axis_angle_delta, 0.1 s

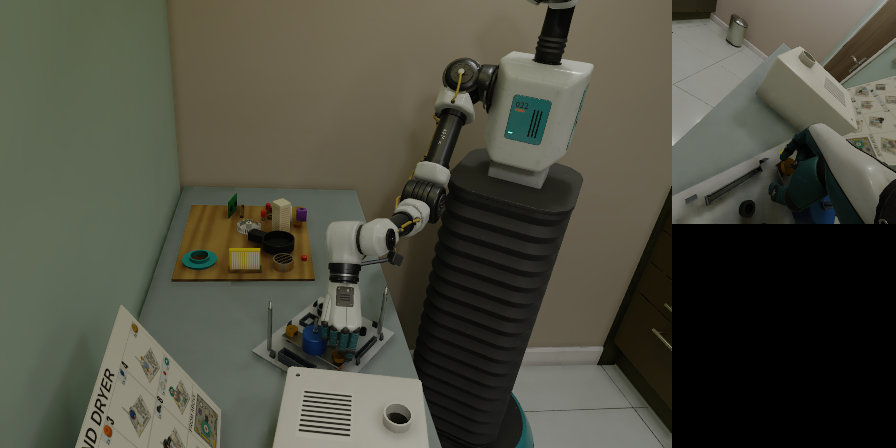R 620 -163 40, -1 0 -100, 88 48 0, 21, tips 15 20 124, 16 69 125, 6 44 74, -10 41 66, -21 39 60. Base. Camera 1354 148 761, -79 -39 -48, -48 88 8

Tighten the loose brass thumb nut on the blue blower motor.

position: 0.9 -1.1 0.0; rotation: -0.34 -0.49 -0.80 0.4; gripper: 2.4; thumb: 0.0 0.0 0.0; index: -0.2 0.6 0.1; middle: 0.0 0.0 0.0; ring: 0.0 0.0 -0.1; little: 0.0 0.0 0.0
base: 0.0 0.0 0.0
